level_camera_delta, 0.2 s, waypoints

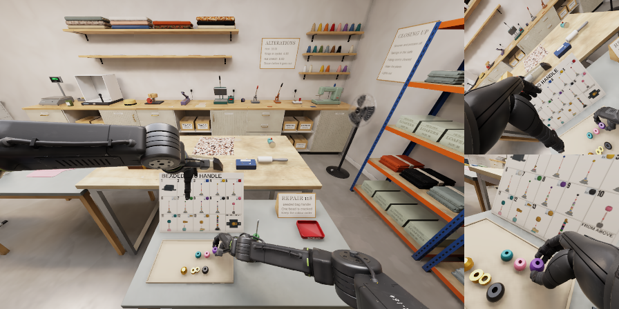R -68 685 361, -49 87 -10, -20 1 98, 20, tips 13 23 104, 20 56 105, 5 55 104, -9 35 47, -18 35 43. L -122 312 354, 0 100 0, 2 0 -100, 81, tips 13 10 103, 18 -89 104, 3 -90 105, -11 -90 102, -24 -88 86. Base. Camera 736, 0 51 86, 100 0 0

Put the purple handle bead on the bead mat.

R501531499501500500485t501512496i499493498m500495498r500500500l501499501 L500500500500500500500 B500500500
